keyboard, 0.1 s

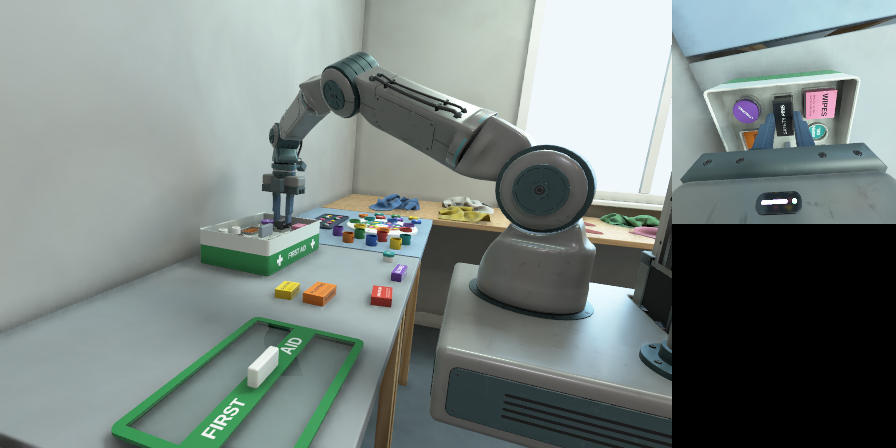R -138 210 1045, 0 100 -1, 93 0 -37, 25. Base. Camera 1097, 1 20 98, 100 -6 0

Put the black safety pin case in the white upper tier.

> f4 s1 x3
